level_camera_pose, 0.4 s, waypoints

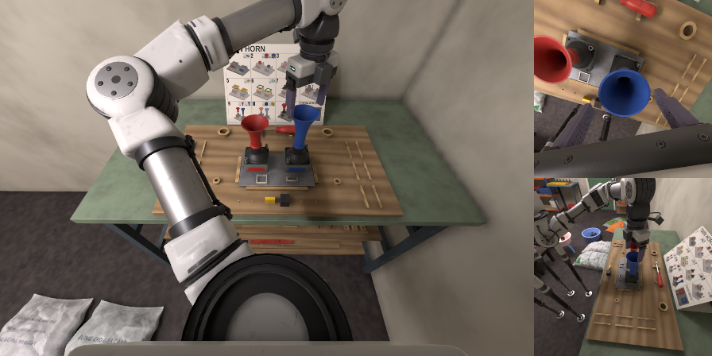R 101 301 469, 0 100 1, 85 0 53, 90. Base. Head 0 52. Camera 1424, 0 79 61, 100 0 0
R525575367500600501585500553090 B500500500 E500500

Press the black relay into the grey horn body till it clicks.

R519571345492600504541500591050
